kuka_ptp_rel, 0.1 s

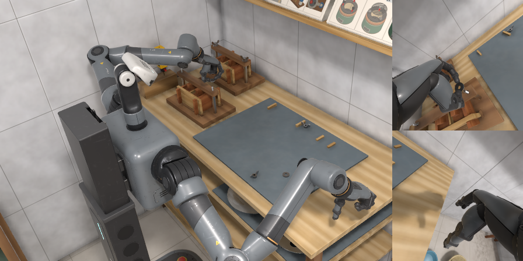R joints -9 57 30 119 55 -86 17, 464 -522 120, 0 0 -100, 98 -20 0, 90, tips 16 -8 123, 28 97 126, 6 101 125, -13 41 67. L joints 66 102 -56 131 79 -67 57, 532 296 195, -6 1 -100, -100 -7 6, 9, tips 17 -28 108, 25 -62 109, 6 -44 65, -13 -41 58. Torso joints 542. Base. Camera -337 -1099 1163, 38 70 -60, 83 -55 -12

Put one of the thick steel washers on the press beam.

R: PTP_REL {A1 -0.05, A2 -0.02, A3 0.06, A4 0.09, A5 0.00, A6 -0.03, A7 0.02}
R: GRIP(90.7)
L: PTP_REL {A1 -0.50, A2 0.38, A3 -0.24, A4 0.29, A5 -0.40, A6 0.69, A7 0.11}
L: GRIP(0.0)
